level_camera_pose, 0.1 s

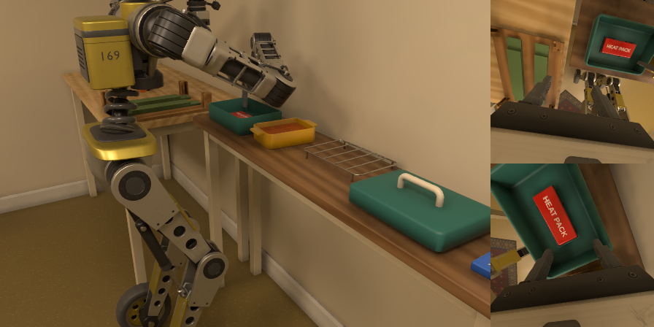R 33 378 1443, -7 97 25, 96 0 26, 76. L -171 211 1620, 0 100 0, 46 0 -89, 76. Base. Camera 471, -1 39 92, 100 2 0
R508595611493597525596500526076 L457553655500600500546500411076 B500500500

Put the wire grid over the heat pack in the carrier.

R516595601497597522599500511076
